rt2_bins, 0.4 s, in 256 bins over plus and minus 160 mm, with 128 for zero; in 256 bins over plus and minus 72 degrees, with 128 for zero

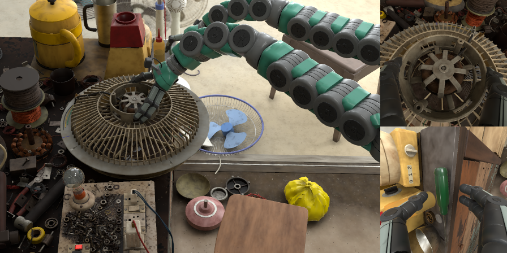R 1030 -327 15, 65 17 -74, -66 -36 -66, 56, tips 0 -37 146, 12 36 147, -12 36 147. L 988 87 136, 62 41 -67, 57 -82 1, 126, tips 0 77 143, 12 -76 145, -12 -76 144. Camera 435 1195 1163, 24 -70 -67, -94 -35 3

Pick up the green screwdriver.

0 128 128 130 127 128 128 172 128 133 128 128 123 128 128 123 128 128 128 128 128 128 128 9 128 128 128 128 129 128 128 127 128
